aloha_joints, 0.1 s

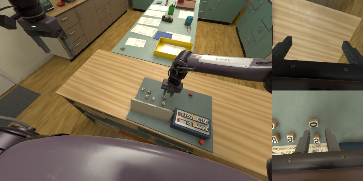R joints 96 24 -117 86 -65 7 -20, 514 -124 80, -1 0 -100, -14 -99 0, 33. L joints -9 140 13 101 -77 47 116, 433 399 397, 0 0 -100, 0 100 0, 110. Torso joints 822. Base. Camera 126 15 661, 54 10 -83, 19 -98 0
[-0.161, 2.437, 0.218, 1.755, -1.336, 0.826, 2.033, 1.00, 1.668, 0.427, -2.047, 1.500, -1.142, 0.119, -0.350, 0.30, 0.822, 0.000, 0.000, 0.000]

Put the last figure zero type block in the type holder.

[-0.158, 2.436, 0.219, 1.759, -1.337, 0.826, 2.034, 1.00, 1.645, 0.389, -2.053, 1.439, -1.126, 0.121, -0.373, 0.30, 0.822, 0.000, 0.000, 0.000]
